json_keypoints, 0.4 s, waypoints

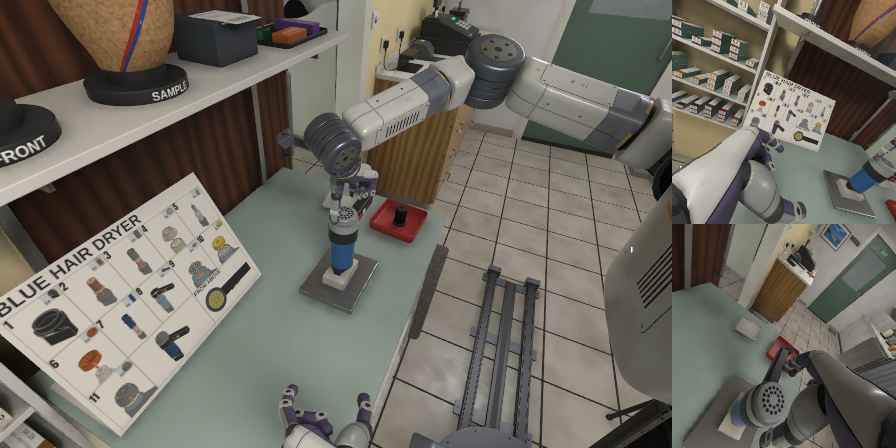R 598 -98 238, 1 0 -100, -2 -100 0, 88, tips 15 -5 124, 24 99 126, 6 98 126, -10 40 66, -21 39 60. L 450 278 232, 30 -81 -50, -94 -35 0, 52, tips 15 -1 124, 15 -92 125, 6 -43 75, -10 -40 66, -22 -39 59. Base. Camera 364 458 688, 32 -70 -64, -90 -44 3
{"right": {"points": [596.9, -97.8, 357.6, 598.4, -43.6, 237.6, 596.6, -151.7, 237.5], "thumb": [15.0, -4.6, 124.3], "index": [23.8, 98.7, 125.8], "middle": [6.0, 98.3, 125.7], "ring": [-10.0, 40.0, 66.2], "little": [-21.3, 38.9, 59.8]}, "left": {"points": [413.5, 375.2, 292.1, 415.9, 265.1, 232.5, 483.1, 289.9, 232.4], "thumb": [14.8, -1.3, 124.0], "index": [15.3, -92.4, 125.1], "middle": [6.5, -43.4, 74.7], "ring": [-9.8, -40.2, 65.8], "little": [-21.5, -38.8, 59.5]}, "base": [0.0, 0.0, 0.000]}

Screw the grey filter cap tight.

{"right": {"points": [555.2, -130.0, 401.7, 536.0, -78.0, 282.0, 574.0, -181.0, 281.5], "thumb": [15.0, -5.5, 124.3], "index": [23.7, 99.2, 125.7], "middle": [5.8, 99.4, 125.6], "ring": [-10.1, 40.0, 65.9], "little": [-20.9, 39.3, 59.0]}, "left": {"points": [413.1, 375.0, 292.4, 415.3, 264.9, 232.7, 483.0, 289.8, 232.7], "thumb": [14.8, -1.2, 124.0], "middle": [5.6, -43.4, 74.0], "ring": [-9.8, -41.0, 65.0], "little": [-21.3, -38.8, 59.5]}, "base": [0.0, -0.7, 0.000]}
